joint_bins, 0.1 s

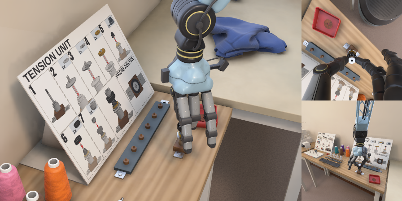R joints 35 37 33 119 144 -34 84, 615 -80 97, 0 0 -100, -50 87 0, 16, tips 0 -21 175, 30 95 176, 0 19 177, -30 95 176. Torso joints 480. Camera 532 808 778, 15 -80 -58, -98 -20 2

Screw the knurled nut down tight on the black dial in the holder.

121 126 119 128 138 131 159 2 128 128 128 128 128 128 128 128 128 128 128 128 128
